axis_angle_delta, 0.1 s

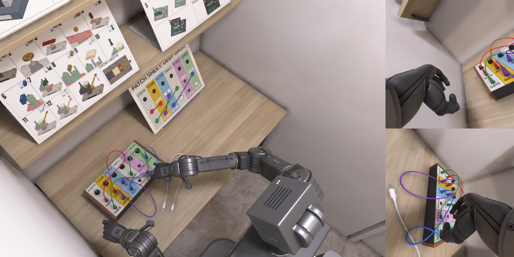R 534 -49 943, 33 -23 -92, 59 81 1, 13, tips 15 22 91, 14 57 91, 5 36 62, -8 34 55, -18 33 50. L 495 244 1007, 33 9 -94, -91 -25 -34, 12, tips 14 -22 90, 14 -57 92, 5 -37 62, -8 -34 55, -18 -33 50. Base. Camera 154 285 2187, 30 -41 -86, -75 -66 6

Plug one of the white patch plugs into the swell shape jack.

right position: -3.1 0.9 -1.1; rotation: 0.56 0.68 -0.47 20.0; gripper: 1.3; index: 0.0 0.0 0.0; middle: 0.1 0.0 0.0; little: 0.0 0.0 0.0
left thumb: -0.1 0.0 0.0; index: 0.0 0.0 0.0; middle: 0.0 0.0 0.0; ring: 0.0 0.0 0.0; little: 0.0 0.0 0.0
base: 0.0 0.0 0.0
